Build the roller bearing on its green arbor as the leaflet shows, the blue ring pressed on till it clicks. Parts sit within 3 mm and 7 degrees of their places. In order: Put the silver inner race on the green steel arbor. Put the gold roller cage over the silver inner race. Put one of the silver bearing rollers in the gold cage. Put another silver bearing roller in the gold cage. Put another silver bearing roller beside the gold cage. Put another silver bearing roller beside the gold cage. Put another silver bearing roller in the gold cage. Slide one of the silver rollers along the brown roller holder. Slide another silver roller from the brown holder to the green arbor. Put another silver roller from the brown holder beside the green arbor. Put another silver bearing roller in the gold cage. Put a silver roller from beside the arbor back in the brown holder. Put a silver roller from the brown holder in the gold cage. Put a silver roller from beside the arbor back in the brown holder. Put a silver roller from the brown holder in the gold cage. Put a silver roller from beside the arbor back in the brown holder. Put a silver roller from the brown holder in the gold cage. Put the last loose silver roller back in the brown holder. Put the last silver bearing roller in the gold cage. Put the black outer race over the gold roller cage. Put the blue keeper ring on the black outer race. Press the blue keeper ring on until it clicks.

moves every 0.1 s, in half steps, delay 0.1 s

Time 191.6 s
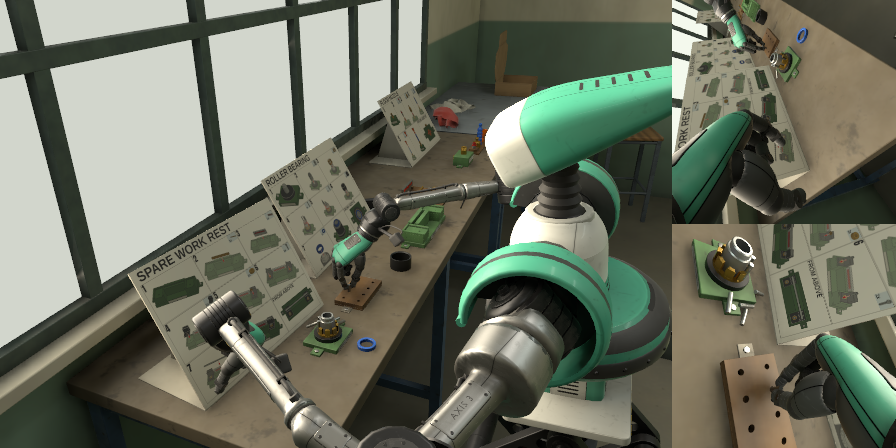C525 R500688560498599514406503466000t515538625i516556626m507543571r490540563l479539557e605630577 L448661444460591513457495410039t515490625i515417626m506456574r490460566l478461559e508626354

Rm500500498r500501498l500501499
hold
R500498500
R500496500
R500494500
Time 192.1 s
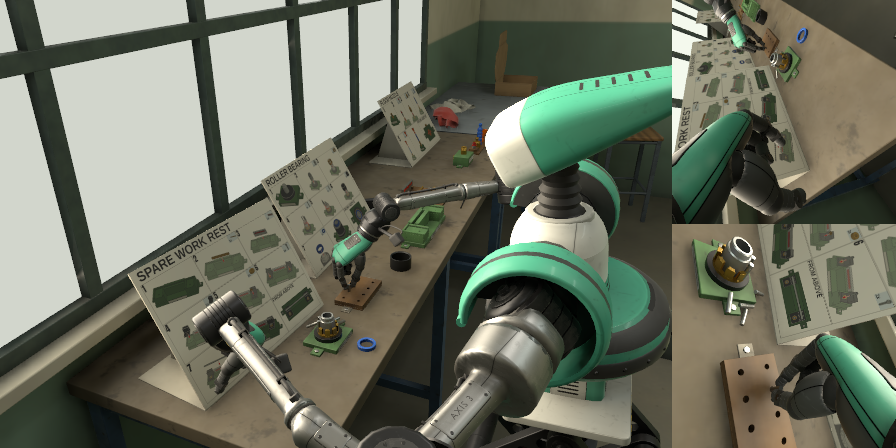C525 R499687560498599514406503466000t515538625i516556626m507543569r490541561l479540556e605630577 L448661444460591513457495410039t515490625i515417626m506456574r490460566l478461559e508626354

hold
R500496500
hold
hold
hold
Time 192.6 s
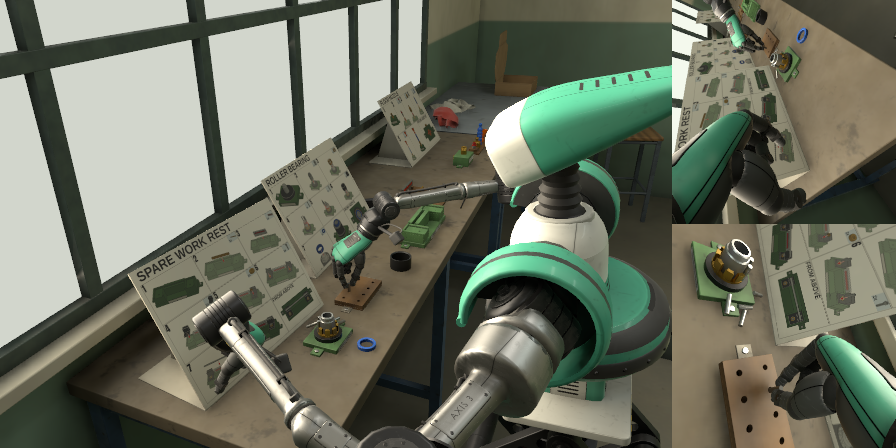C525 R499687560498599514406503466000t515538625i516556626m507543569r490541561l479540556e605630577 L448661444460591513457495410039t515490625i515417626m506456574r490460566l478461559e508626354

R502490500
R502478498
R500456498500502500500
R498442489500506500500
R491450460500522500500
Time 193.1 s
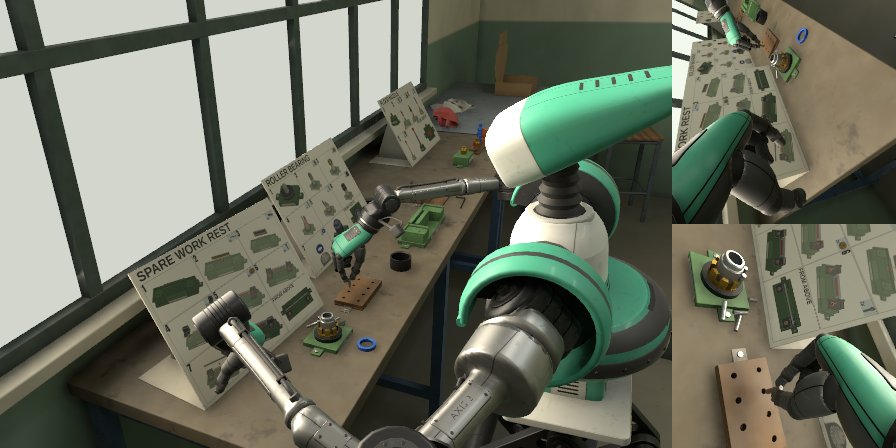C525 R499679559498599514405503468000t515538625i516556626m507543569r490541561l479540556e605628577 L448661444460591513457495410039t515490625i515417626m506456574r490460566l478461559e508626354

R485468426502540502500
R480482407501550504500
R477490400501554504500
R477492400501556506500
R479492403501556506500e399528465
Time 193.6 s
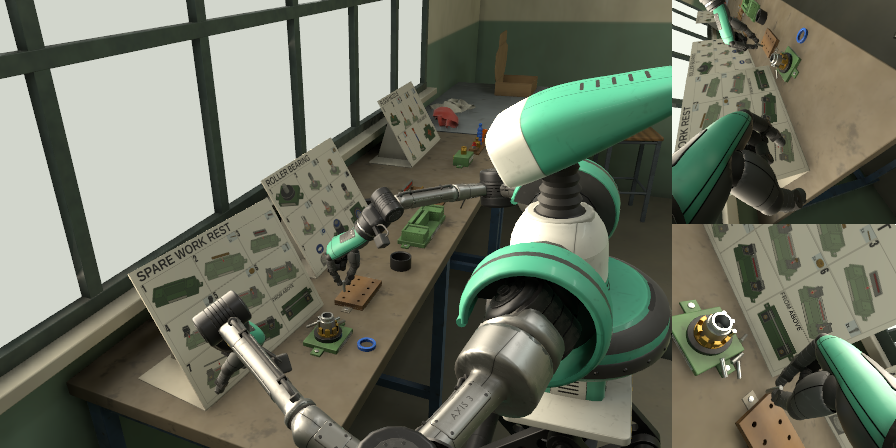C525 R495674536502599514401500511000t515538625i516556626m507543569r490541561l479540556e590634574 L448661444460591513457494410039t515490625i515417626m506456574r490460566l478461559e508626354

R480496409501550506500
R484502420501542504500
R489516447502528502500
R494526475502514500500
R499520492
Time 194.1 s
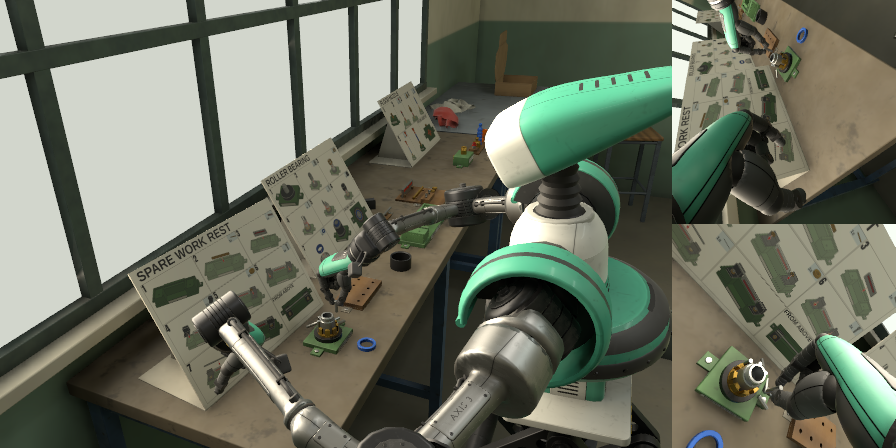C525 R491676519503599514409497542000t515538625i516556626m507543569r490541561l479540556e571640564 L448661444460591513457495410039t515490625i515417626m506456574r490460566l478461559e508626354

hold
R502500500
hold
hold
hold
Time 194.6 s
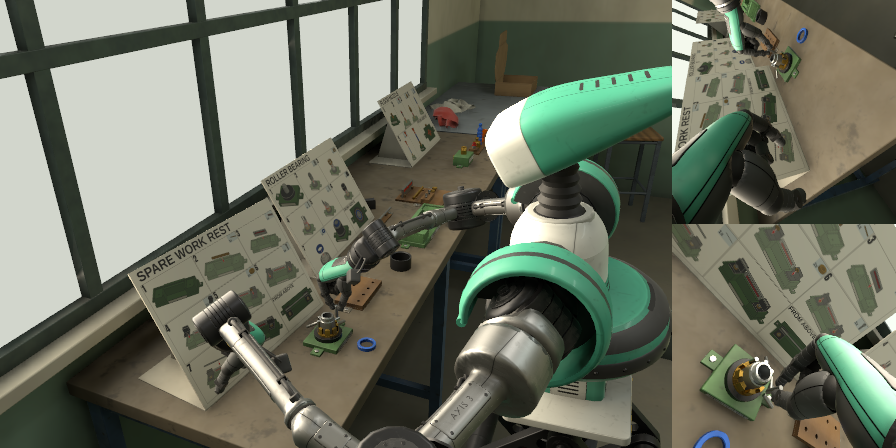C525 R491677519503599514409497542000t515538625i516556626m507543569r490541561l479540556e571641564 L448661444460591513457495410039t515490625i515417626m506456574r490460566l478461559e508626354

hold
R496500501498500500500
R489502504
R487504504496500497500
R487504504
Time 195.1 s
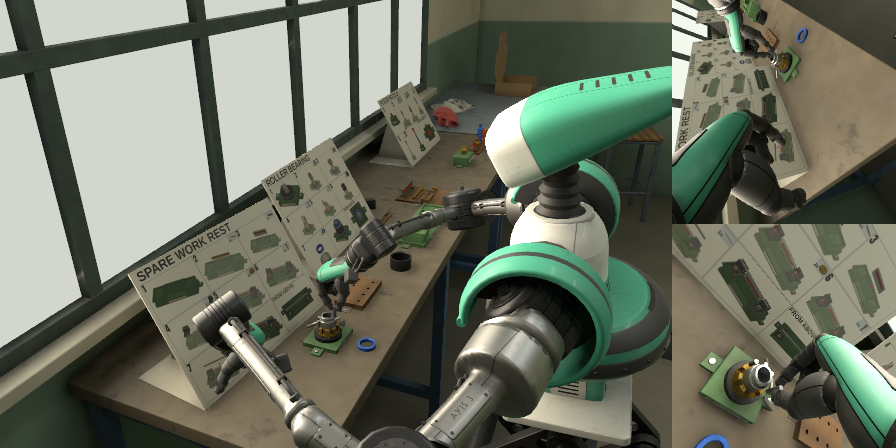C525 R490678519504599513409498542000t515538625i516556626m507543569r490541561l479540556e571641563 L448661444460591513457495410039t515490625i515417626m506456574r490460566l478461559e508626354

R491502503t502505498l500500499
R496502499
hold
hold
hold
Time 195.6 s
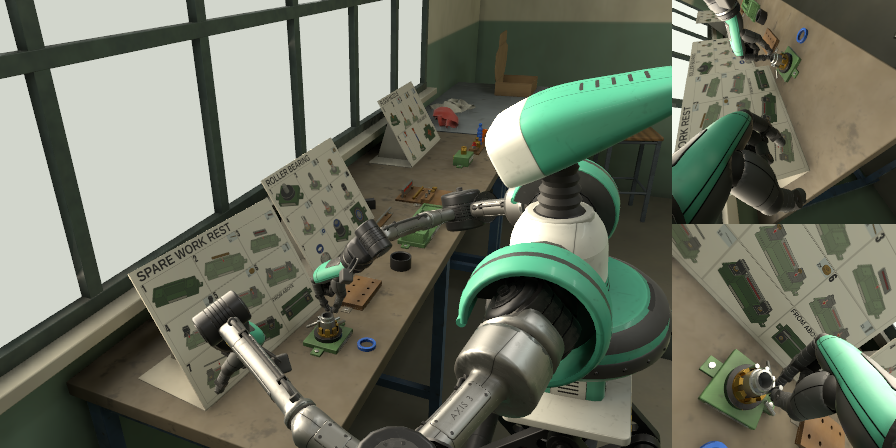C525 R488678519504599512409499542000t516538624i516556626m507543569r490541561l478540555e570641563 L448661444460591513457495410039t515490625i515417626m506456574r490460566l478461559e508626354

hold
hold
hold
hold
R500500500
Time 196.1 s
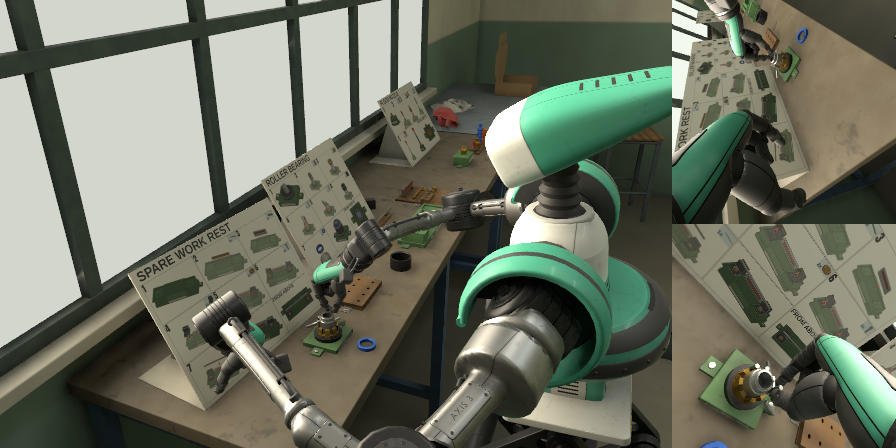C525 R488678519504599512409499542000t516538624i516556626m507543569r490541561l478540555e570641563 L448661444460591513457495410039t515490625i515417626m506456574r490460566l478461559e508626354

R500502500
hold
R500502500
R500502500
R500504500
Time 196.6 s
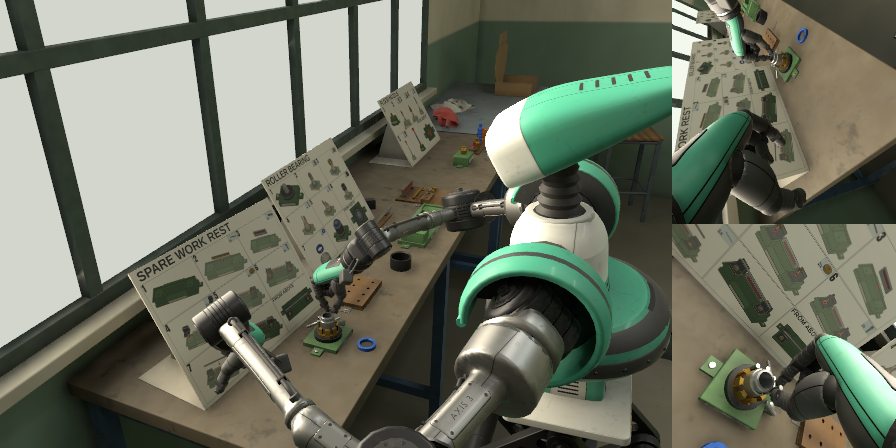C525 R488679520504599512409499542000t516538624i516556626m507543569r490541561l478540555e570641563 L448661444460591513457495410039t515490625i515417626m506456574r490460566l478461559e508626354

hold
hold
hold
hold
hold
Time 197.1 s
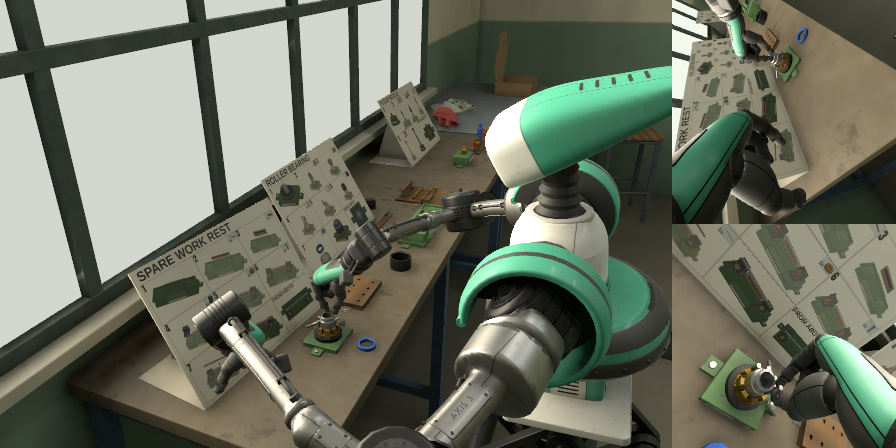C525 R488679519504599512409499542000t516538624i516556626m507543569r490541561l478540555e570641563 L448661444460591513457495410039t515490625i515417626m506456574r490460566l478461559e508626354

hold
R502502500
R502504500
R500504500
R500502500t500505499
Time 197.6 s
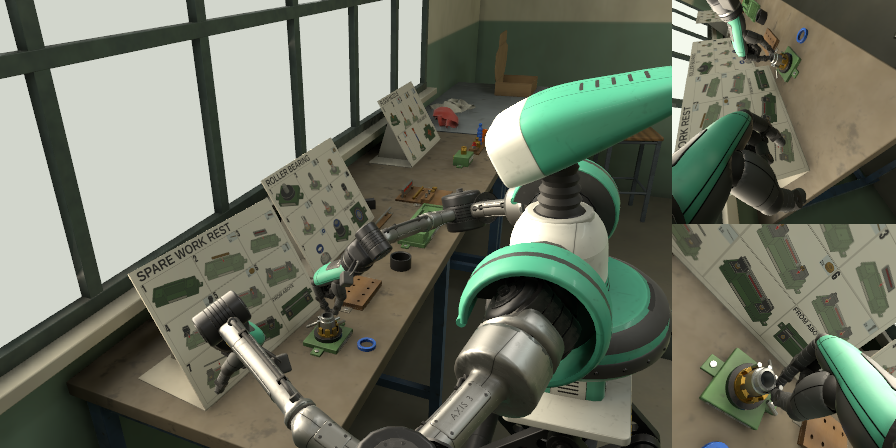C525 R488680520504599512409499542000t516538624i516556626m507543569r490541561l478540555e571642563 L448661444460591513457495410039t515490625i515417626m506456574r490460566l478461559e508626354

hold
hold
hold
Rt500502499i500497499
R500498500t501500500i500499500
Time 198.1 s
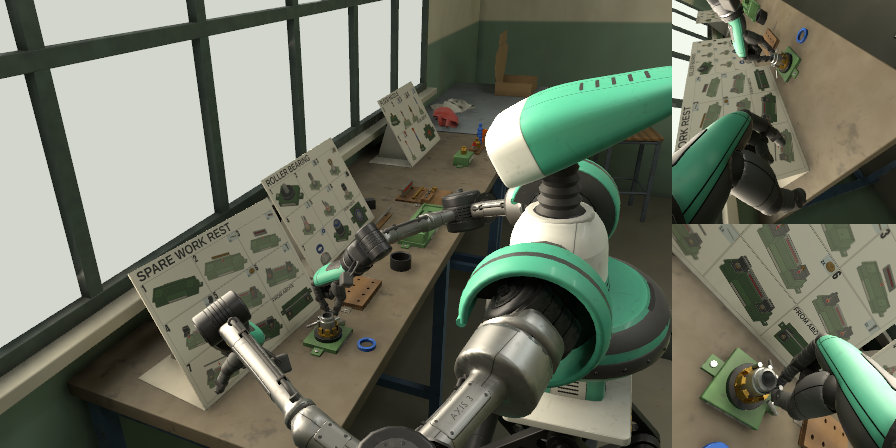C525 R488680520504599512409499542000t515538625i516556626m507543569r490541561l478540555e571642563 L448661444460591513457495410039t515490625i515417626m506456574r490460566l478461559e508626354

R500496500t500499500i500501500
Rt500499500i500502500
R500494500t500498500i500503500
R502492500t500497500i500503500
R502482500t500496500i499505500m500500502r500500502l500500502
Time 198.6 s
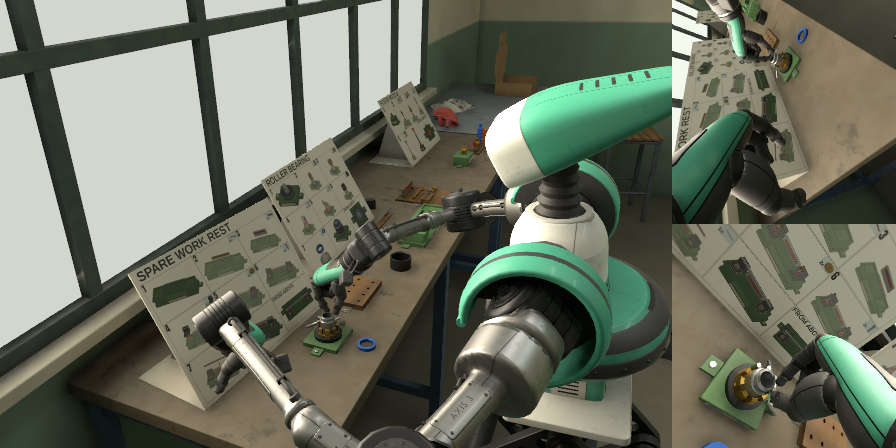C525 R488679520504599512409499542002t515535625i516559626m507543569r490541561l478540555e570641563 L448661444460591513457495410039t515490625i515417626m506456574r490460566l478461559e508626354

R502474502498502502500l501499502
R506476509490508508500i500502500m500500502l501499503
R513486519483514513500m500500502r500500502e537498521
R516498523479516516500i500500499m500500502l500500502e550502525
R518506524477516516500m500500502r499500502
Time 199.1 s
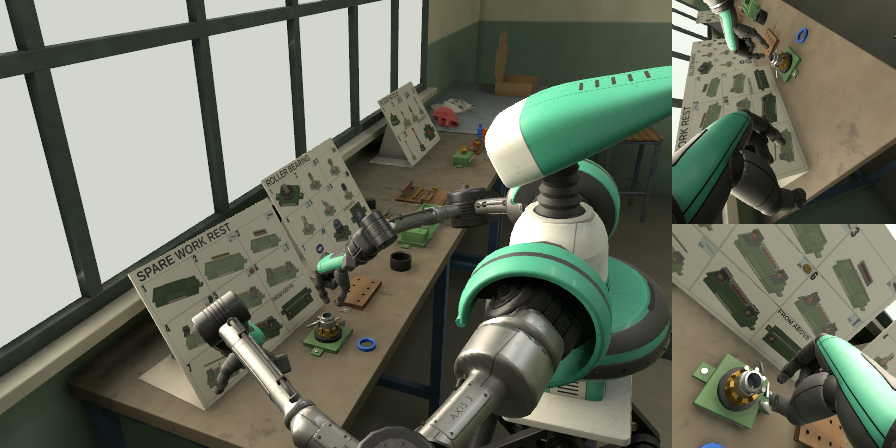C525 R490675522496600502413496550006t515532625i516562626m507543572r490541564l479539558e577641567 L448661444460591514457495410039t515490625i515417626m506456574r490460566l478461559e508626354

R518512524476516518500m500500502l500500501
R516512521476516518500r500499501l500500501
R515510519481514515500r500499501
R512506514486512510500
R507504507491506504500
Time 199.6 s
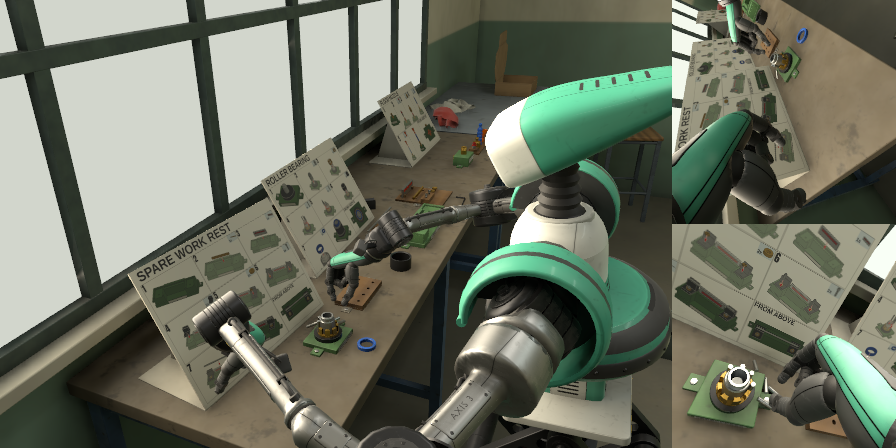C525 R494677527483597486421495561006t515532625i516562625m507543574r490540566l479539560e589643570 L448661444460591514457495410039t515490625i515417626m506456574r490460566l478461559e508626354

hold
hold
hold
R500498500t500498500i500502501
Rt499489502i499513503
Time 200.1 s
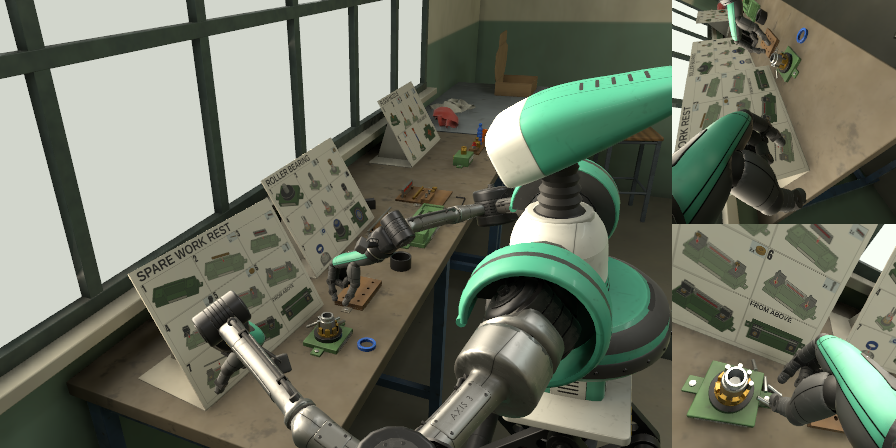C525 R494678527481597483422496562006t515532625i516562625m507543574r490540566l479539560e591643571 L448661444460591513457495410039t515490625i515417626m506456574r490460566l478461559e508626354

Rt499474502i499528502
Rt500464499i500536498
Rt501468496i501529495
Ri501515496
hold
